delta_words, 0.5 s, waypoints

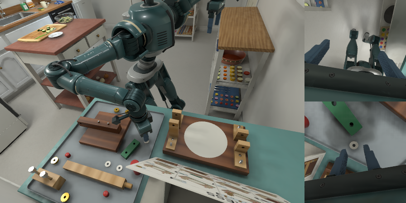R -90 554 361, 1 100 1, -44 -1 90, 37. L 296 327 862, 0 100 0, -55 0 -83, 110. Base. Camera 613, -7 70 71, 100 10 0

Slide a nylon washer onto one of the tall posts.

R right 2 down 42 near 4 tipnear 1 ccw 2 L right 0 B500500500
